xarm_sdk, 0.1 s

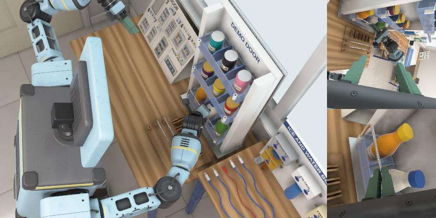R 606 193 183, 41 64 -65, 71 22 66, 5. L 342 411 513, 53 -60 -60, 18 -61 77, 59. Base. Camera 253 -499 1712, 11 42 -90, 98 -18 4
right.set_servo_cartesian([606.0, 192.5, 183.2, 134.3, -21.7, 127.7])
right.set_gripper_position(36)
left.set_servo_cartesian([342.1, 410.8, 513.3, 128.1, -12.4, 31.6])
left.set_gripper_position(459)
base.move(0.0, 0.0, 0.0)

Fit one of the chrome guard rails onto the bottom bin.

right.set_servo_cartesian([606.4, 192.2, 183.4, 134.2, -21.8, 127.7])
right.set_gripper_position(0)
base.move(-0.1, 0.1, 0.0)
